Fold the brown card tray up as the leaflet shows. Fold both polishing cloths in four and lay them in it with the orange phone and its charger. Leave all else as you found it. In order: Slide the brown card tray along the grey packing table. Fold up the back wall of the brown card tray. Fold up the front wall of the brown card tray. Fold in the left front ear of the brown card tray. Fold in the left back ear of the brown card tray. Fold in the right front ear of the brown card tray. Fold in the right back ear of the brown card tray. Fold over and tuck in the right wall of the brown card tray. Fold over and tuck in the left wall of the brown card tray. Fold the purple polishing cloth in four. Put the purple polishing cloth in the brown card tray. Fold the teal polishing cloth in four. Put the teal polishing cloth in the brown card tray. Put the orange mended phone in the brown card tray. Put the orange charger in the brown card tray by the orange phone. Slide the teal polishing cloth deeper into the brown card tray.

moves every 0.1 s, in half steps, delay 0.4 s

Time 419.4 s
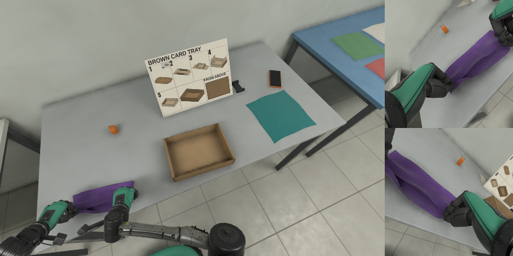C559 R424694286499600503472497596000t515542624i522549625m504549625r487548622l472549609e517642248 L375687275500600503507503400000t515454624i522449626m504452625r487453621l472451609e341641172

hold
Rt508535477
Ri497477487
hold
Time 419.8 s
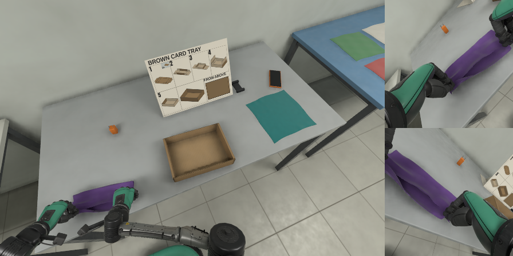C559 R424694286499600503472496596000t513548622i521549625m504549625r487547622l472549609e517642248 L375687275500600503507503400000t515454624i522449626m504452625r487453621l472451609e341641172

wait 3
R502502501
R502498501
R501492503
R499486502
R499480502
R499480502t508535477m501489494
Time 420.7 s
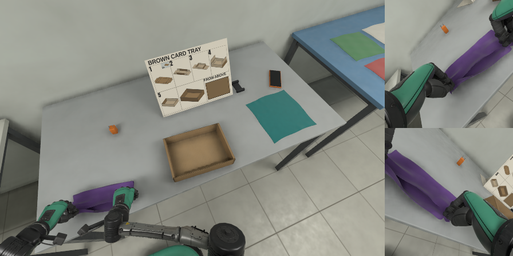C559 R424694286499600503472497596000t513549622i522548625m504549625r487547622l472549609e517642248 L375687275500600503507503400000t515454624i522449626m504452625r487453621l472451609e341641172

R500480504
R499482504
R499484502t504516492i498490495m499495497r500504500l500504500
R499486502t504517492m499494497
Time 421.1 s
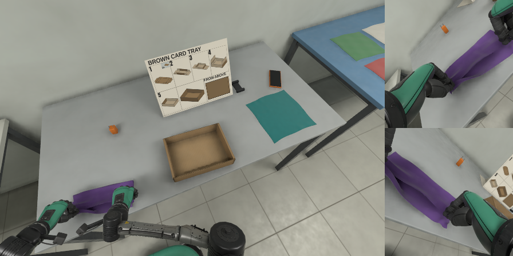C559 R424691287499600503472497596000t513549622i522548625m504549625r487547622l472549609e517641249 L375687276500600503507503400000t515454624i522449626m504452625r487453621l472451609e341641172

Rt504516493i498489495
Rt503514493i499489496m500496498
Rt502510495i500492497m500497499
Rt501503498i500495499m500499500
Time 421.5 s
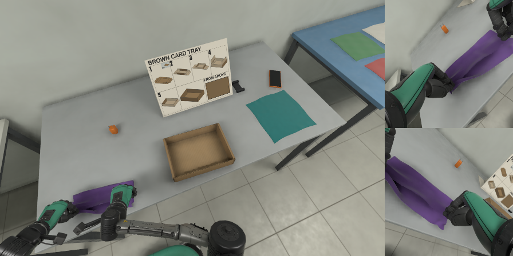C559 R424688287499600503472497596000t513549622i522550626m504550625r487549621l472550609e517640250 L375687276500600503507503400000t515454624i522449626m504452625r487453621l472451609e341641172

Rt501498500i500499500m500501501
Rt500496500i500501500
Rt500498500m499501500
Rt500499499i500499500
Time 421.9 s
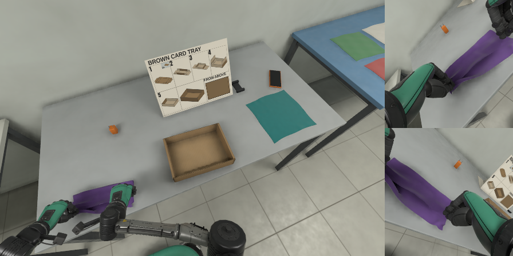C559 R424687288499600503472497596000t513548622i523550626m503550625r487551622l472553609e517640250 L375687276500600503507503400000t515454624i522449626m504452625r487453621l472451609e341641172

R500498500500498500500t500499500i500500501m499502500l500501501
R499500497500492500500t500490502i501507502m499509502r500508501l498509502
R499500497500486500500t500477502i501519502m499520502r500519501l499520501
R499500497500480500500t500472501i501525500m500523500r500522500l500522500
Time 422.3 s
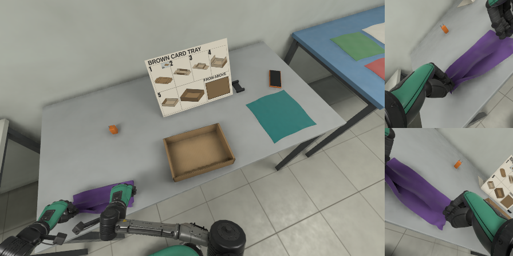C559 R424687288499600503472497596000t513545622i523552626m503550626r487551622l472553609e517640250 L375687276500600503507503400000t515454624i522449626m504452625r487453621l472451609e341641172

R499500497500476500500t500479500i499520500m501515499r501515499l501515499e518484509
R500500496500474500500t501489500i498512498m502510499r500510499l501510499
R500500496500472500500t501497500i498505498l501505499
R499500497500470500500m501503499
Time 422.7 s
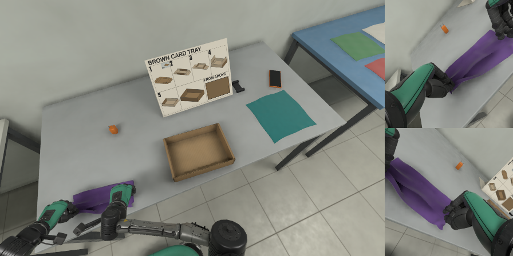C559 R424687287499600503466497594018t513531624i524562628m501564627r487563623l471566611e518639250 L375687276500600503507503400000t515454624i522449626m504452625r487453621l472451609e341641172

R499500497500468500500i499500499
R500500496499466502500t501501501i499499499m501500499
R498500495499466502500
R497500497500466500500
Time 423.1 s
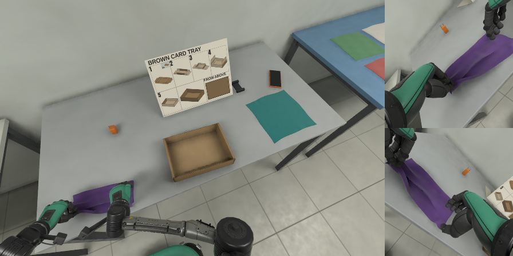C559 R423687287499600503448497586048t514515624i522578627m503578626r487577622l472579609e522636252 L375687276500600503507503400000t515454624i522449626m504452625r487453621l472451609e341641172

R497500497500464500500
R500502496498462499500
R500502496498462499500
R500502496498464499500e506472517
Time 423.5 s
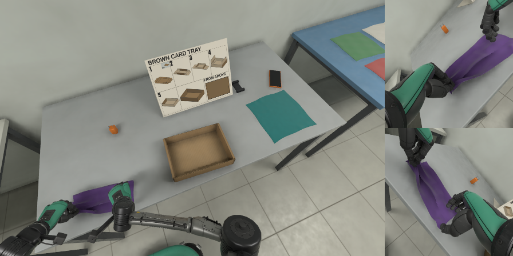C559 R423687286498600503427496569046t515516625i521577625m504578625r487577622l473580609e526632253 L375687276500600503507503400000t515454624i522449626m504452625r487453621l472451609e341641172

R498500495499464502500
R498498495499464502500
R498500495499462502500
R497500497500464500500
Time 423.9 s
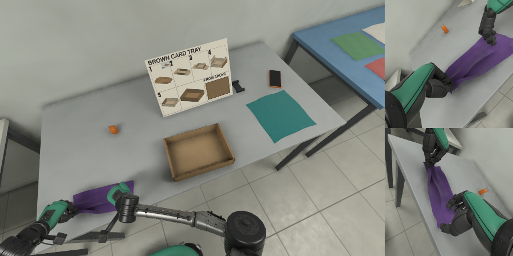C559 R422688285498600502413497550046t515516625i521577625m504578625r487577622l473580609e527628256 L375687276500600503507503400000t515454624i522449626m504452625r487453621l472451609e341641172

R500500496500466500500
R498500495500466500500
R498500495500468500500
R498500495498470499500
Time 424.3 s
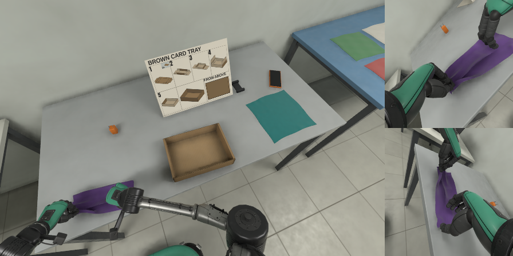C559 R422688284497600501403496526046t515516625i521577625m504578625r487577622l473580609e527624259 L375687276500600503507503400000t515454624i522449626m504452625r487453621l472451609e341641172

R499498497498472499500
R499500497500474500500
R499500497499476502500
R499500497500478500500
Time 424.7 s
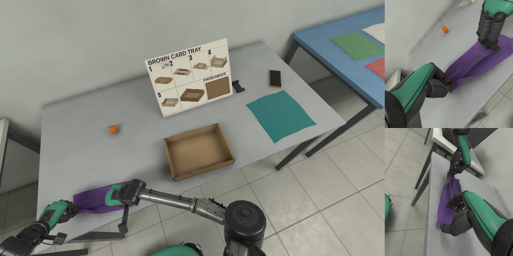C559 R421688283497600501400497503046t515516625i521577625m504578625r487577622l473580609e525622261 L375687276500600503507503400000t515454624i522449626m504452625r487453621l472451609e341641172

R499502497500482500500
R499506497
R500512500
R500514500
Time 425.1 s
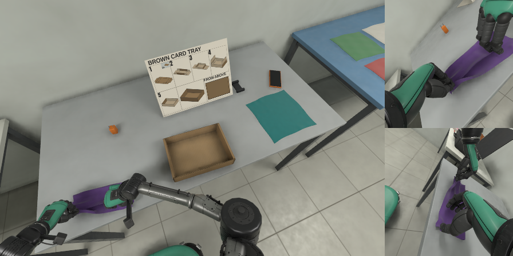C559 R421688282496600500401496483046t515516625i521577625m504578625r487577622l473580609e523622262 L375687276500600503507503400000t515454624i522449626m504452625r487453621l472451609e341641172

R500518500
R502518501
R502518501
R501516498
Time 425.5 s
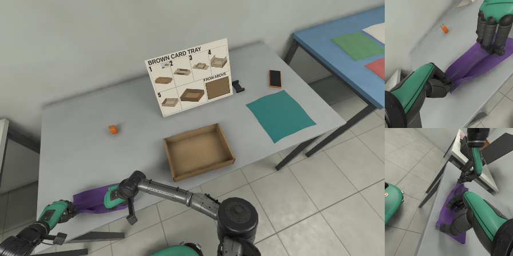C559 R421690282497600500402497479046t515516625i521577625m504578625r487577622l473580609e522623262 L375687276500600503507503400000t515454624i522449626m504452625r487453621l472451609e341641172

R499512497
R500508500
hold
R502508501
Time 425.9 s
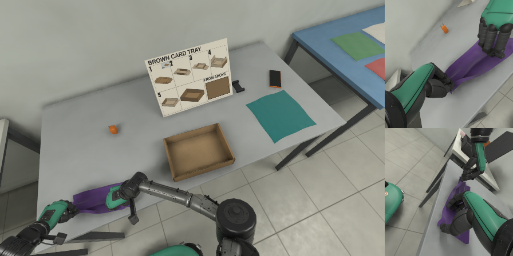C559 R421694282497600499402497479046t515516625i521577625m504578625r487577622l473580609e521625261 L375687276500600503507503400000t515454624i522449626m504452625r487453621l472451609e341641172

hold
Rt500504500i500496500m500496500r500496500l500496500
R501508498t500505500i500495500m500495500r500495500l500494500
R498508499
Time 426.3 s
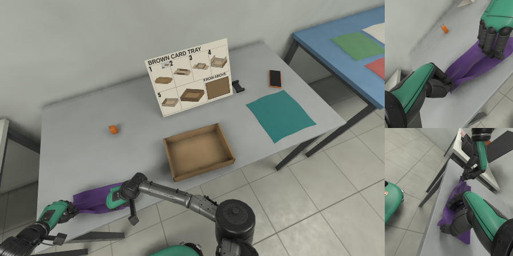C559 R421694282497600500402497479047t515516625i521577625m504578625r487577622l473580609e521625261 L375687275500600503507503400000t515454624i522449626m504452625r487453621l472451609e341641172

R496508499499500504500t500505500i500495500m500495500r500495500l500495500
Rt500505500i500495500m500495500r500495500l500495500
R499508497t500506500r500495500l500495500
R499508497499500504500i500495500m499495500r500495500l500495500
R497510497t501507500i500495500m499495500r500495500l500495500
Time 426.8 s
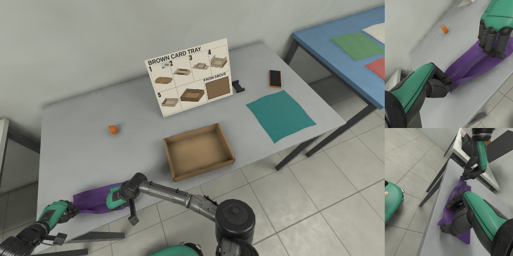C559 R421694282497600500402497479041t515517625i521572625m504573625r487573622l472574609e521625261 L375687275500600503507503400000t515454624i522449626m504452625r487453621l472451609e341641172

R496510499t501507500m500495500r500495500l500495500
R496510499499498504500t501508499i500495500m500495500r500495500l500495500
Rt501508499i500495500m500495500r500495500l500495500
R497510497497500503500t501508499i500495500m500495500r500495500l500495500
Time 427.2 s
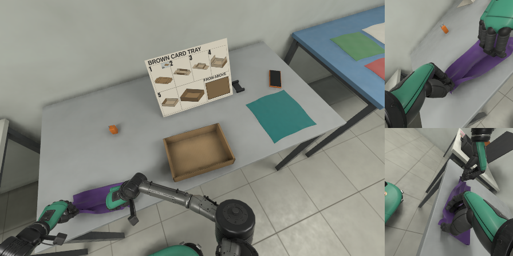C559 R420694282495600500402495479032t514519625i521565625m504566625r487565622l472567609e521625261 L375687275500600503507503400000t515454624i522449626m504452625r487453621l472451609e341641172

R497510497497500503500t501506500i500495500m500495500r500495500l500495500e500500500
R497508497499500504500t501505500i500495500m500495500r500495500l500495500
R499508497499500504500t501505500i500495500m500495500r500495500l500495500
R497510497t500506500i500495500m500495500r500495500l500495500
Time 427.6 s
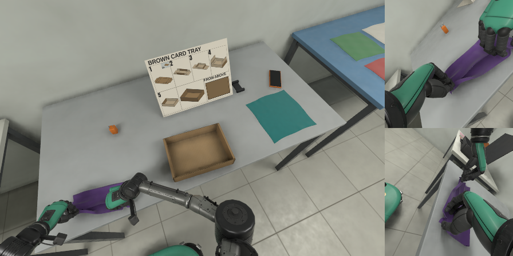C559 R420694282494600500402495479021t514524624i521560625m504561625r487560622l472562609e521625261 L375687275500600503507503400000t515454624i522449626m504452625r487453621l472451609e341641172

R497510497499500504500t501506500i500494500m500495500r500494500l500495500
Rt501506500i500494499m500495500r500494500l501495500
R497510497t501506500i500494499m500495500l501496500
Rt501507500m500496500
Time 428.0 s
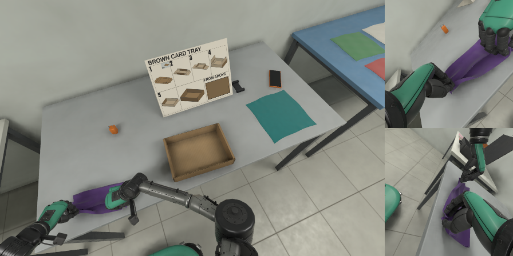C559 R419694282493600499402493479011t514529624i521554626m504555625r487554622l472555609e521625261 L375687275500600503507503400000t515454624i522449626m504452625r487453621l472451609e341641172

R495510496499500504500t501508500
Rt501507499
R497512497t503524491i498490495m501493496
R499512497497500501500t505539481i497481491m501489494
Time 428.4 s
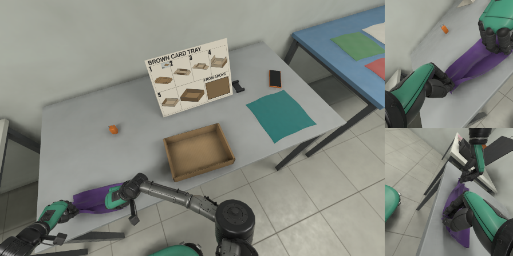C559 R419694282492600499403492479002t514532625i521549625m504549626r487548622l473550609e521625261 L375687275500600503507503400000t515454624i522449626m504452625r487453621l472451609e341641172

Rt507548473i497476487m502486492
hold
Rt507547473m499487492
hold
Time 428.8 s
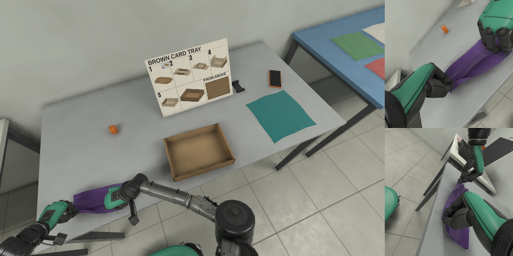C559 R418694281490600499403490479000t514533625i519547624m505547625r487547622l473549609e521625261 L375687275500600503507503400000t515454624i522449626m504452625r487453621l472451609e341641172

hold
hold
hold
R502502501 L499498502
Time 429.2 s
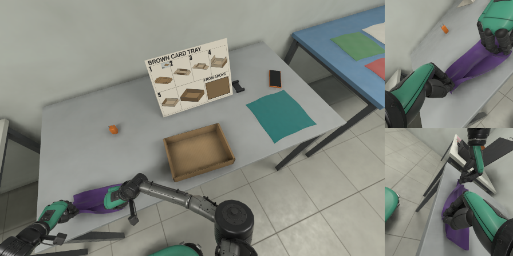C559 R418694281490599498403490479000t513535625i521546624m503547625r487547622l473549609e521626261 L375687275500600503507503400000t515454624i522449626m504452625r487453621l472451609e341641172

R501494503 L499496502
R500488504 L499494502
R500482504 L499492502
R501480503t509542475 L499492502
R499478502 L499494502
R499480504 L500494500
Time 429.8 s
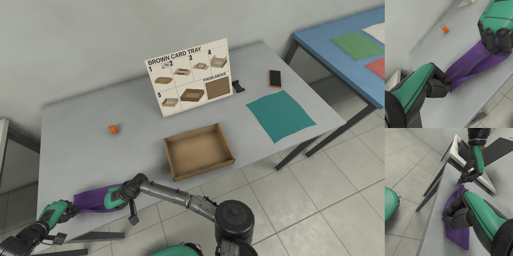C559 R418693282490600498403490479000t512538624i521545624m503548625r487547622l473549609e521625261 L375687276500600503507503400000t515454624i522449626m504452625r487453621l472451609e341641172

R500480504 L500494500
R500480504 L499494502
R500480504 L499494502
R500478506 L499486502502500501500
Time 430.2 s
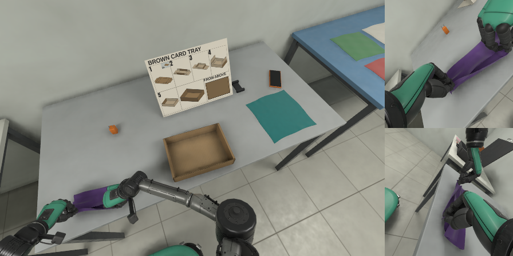C559 R418689282490599498403490479000t513538624i521545624m503548626r487547622l473549609e521624262 L374686276500600503507503400000t515454624i522449626m504452625r487453621l472451609e340641173

R498474510 L500478504
R498470512 L500474506
R500472513 L499472508502502501500
R500472511501500498500 L499472508
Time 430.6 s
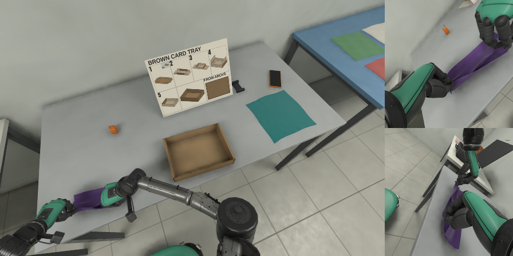C559 R418685283490599498403490479000t513538624i521545624m503548626r487547622l473549609e522622262 L374684276500600503507503400000t515454624i522449626m504452625r487453621l472451609e340641173

R498472512 L498472506
R498470512 L498472506503500499500
R498472512 L497472507
R500472513 L499474508
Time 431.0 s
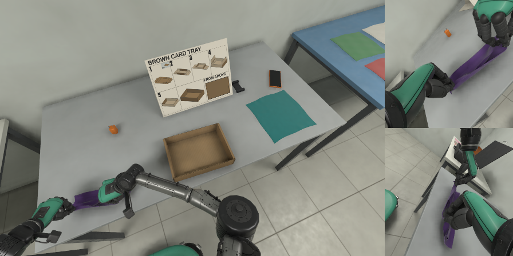C559 R418680286490600498403490479000t513538624i521545624m503548626r487547622l473549609e522620263 L374679278499600505506505400000t515454624i522449626m504452625r487453621l472451609e339640175

R498474510501500498500 L500474506502502501500
R500482506 L501484503
hold
hold
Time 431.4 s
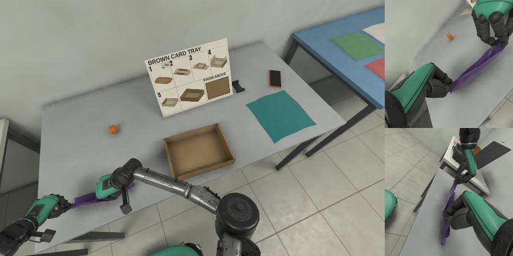C559 R417674288491600498403491479000t513538624i521545624m503548626r487547622l473549609e521619265 L374673279500600506506506400000t515454624i522449626m504452625r487453621l472451609e339639176

hold
hold
hold
hold
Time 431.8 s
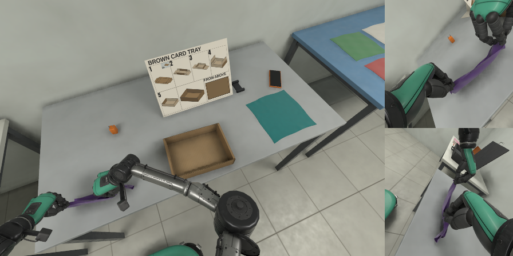C559 R417671289492600499403491479000t513538624i521545624m503548626r487547622l473549609e521618265 L374671280500600507505507400000t515454624i522449626m504452625r487453621l472451609e339638177

L500498500
R499496502e500492504 L499496502
R500482506 L498482506e493492506
R498468510 L496468509502500501500e491488512
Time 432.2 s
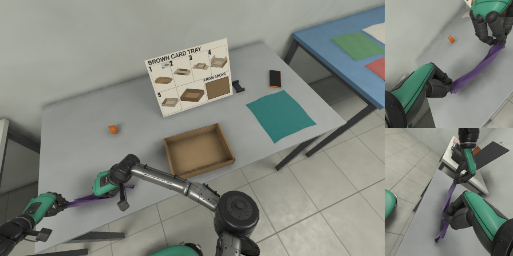C559 R417671289492600499403492479000t513538624i521545624m503548626r487547622l473549609e521618265 L374671280500600507505507400000t515454624i522449626m504452625r487453621l472451609e339638177

R498454512 L496454511504500500500
R497448514498502499500 L498448512504500500500
R496440518 L496440516504500500500
R495436519500502500500 L496436518504500501500
R495432519 L496434518504500501500
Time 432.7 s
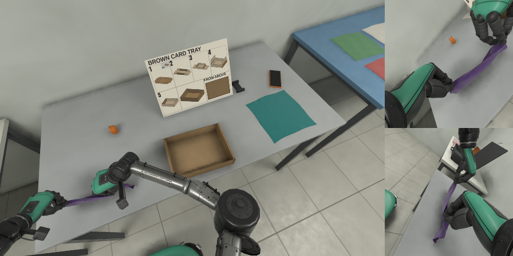C559 R417667291492600499403492479000t513538624i521545624m503548626r487547622l473549609e521615266 L373666281499600508505508400000t515454624i522449626m504452625r487453621l472451609e337637179

R495430519500502500500 L496432518506500500500
R495432519 L496432518506500500500
R496436518500502500500 L496434518506500500500
R496438516e489472511 L496438516
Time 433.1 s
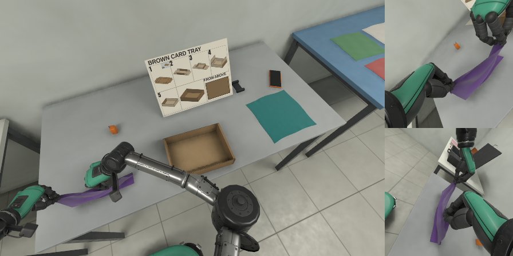C559 R416655294492600498402492480000t513538624i521545624m503548626r487547622l473549609e519611269 L373654285499599511506511401000t515454624i522449626m504452625r487453621l472451609e337634184

R496444516500502500500e490472509 L497446514504500501500
R497452514 L498452512
R498462512 L496462509503500499500
R498478506 L498478506503500499500
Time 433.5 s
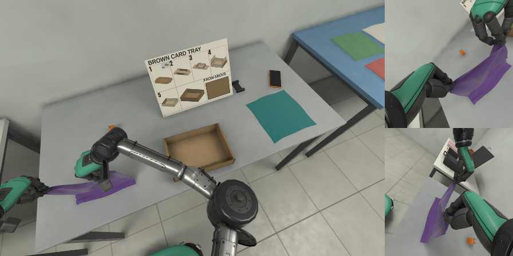C559 R415641298492600498402492482000t513538624i521545624m503548626r487547622l473549609e517606271 L372641288499599515506515401000t515454624i522449626m504452625r487453621l472451609e336631189

hold
R500498500 L500498500
hold
hold
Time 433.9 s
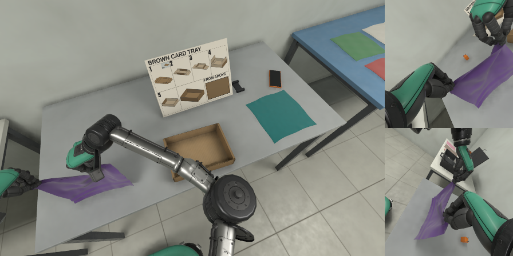C559 R415632301492600498402492482000t513538624i521545624m503548626r487547622l473549609e515602272 L371632291499599517506517402000t515454624i522449626m504452625r487453621l472451609e336628193

hold
hold
hold
hold
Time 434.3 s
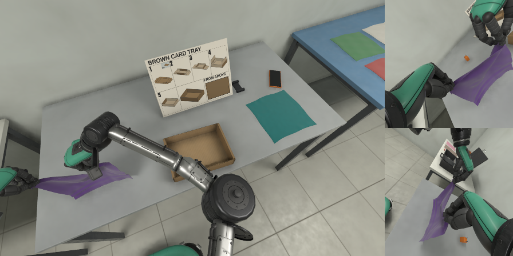C559 R415632301492600498402492482000t513538624i521545624m503548626r487547622l473549609e515602272 L371631291499598517506517402000t515454624i522449626m504452625r487453621l472451609e336628193

hold
hold
hold
hold
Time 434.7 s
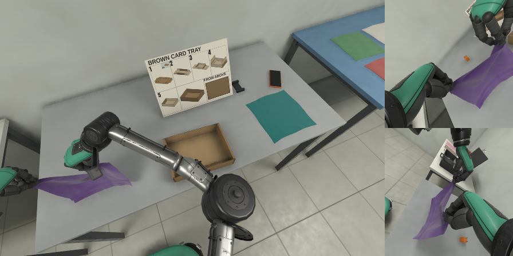C559 R415632301492600498402492482000t513538624i521545624m503548626r487547622l473549609e515602272 L371631291499598517506517402000t515454624i522449626m504452625r487453621l472451609e336628193

hold
hold
hold
hold
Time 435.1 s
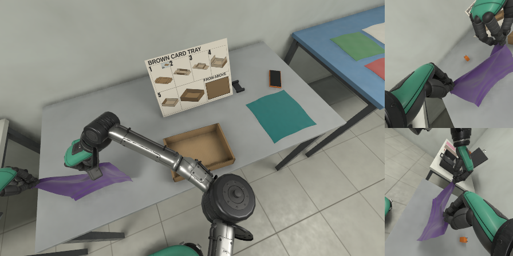C559 R415632301492600498402492482000t513538624i521545624m503548626r487547622l473549609e515602272 L371631291499598517506517402000t515454624i522449626m504452625r487453621l472451609e336628193

hold
hold
hold
hold
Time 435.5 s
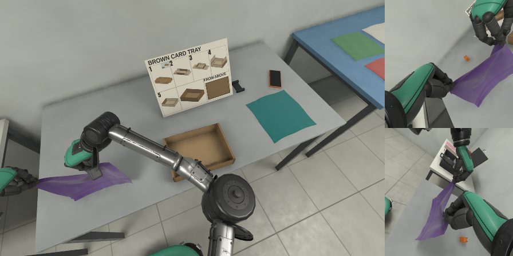C559 R415632301492600498402492482000t513538624i521545624m503548626r487547622l473549609e515602272 L371631291499598517506517402000t515454624i522449626m504452625r487453621l472451609e336628193

hold
hold
hold
hold
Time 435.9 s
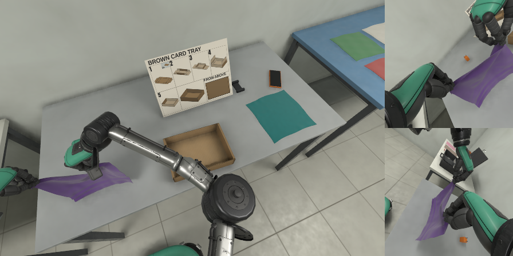C559 R415632301492600498402492482000t513538624i521545624m503548626r487547622l473549609e515602272 L371631291499598517506517402000t515454624i522449626m504452625r487453621l472451609e336628193

hold
hold
hold
hold
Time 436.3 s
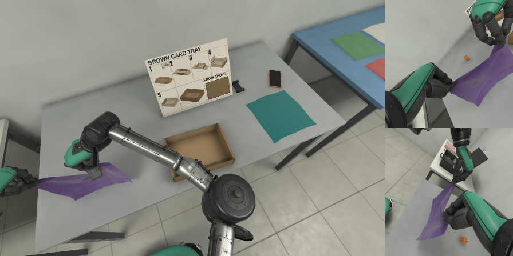C559 R415632301492600498402492482000t513538624i521545624m503548626r487547622l473549609e515602272 L371631291499598517506517402000t515454624i522449626m504452625r487453621l472451609e336628193

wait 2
R500510504 L499510504
R500520506 L497520507497500501500
R499528508 L498526510496500500500
R498528510 L498526510
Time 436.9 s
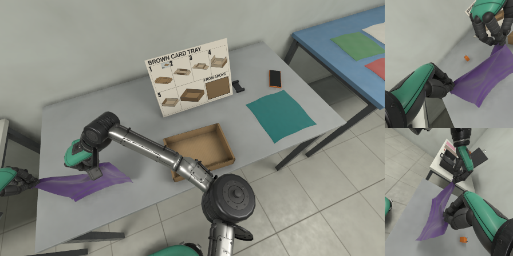C559 R415632301492600498402492482000t513538624i521545624m503548626r487547622l473549609e515602272 L371631291499598517506517402000t515454624i522449626m504452625r487453621l472451609e336628193

R500528511 L496526509496500499500
R500526511 L496526509
R497524514 L497524514497500501500
R496524518 L496524518497500501500
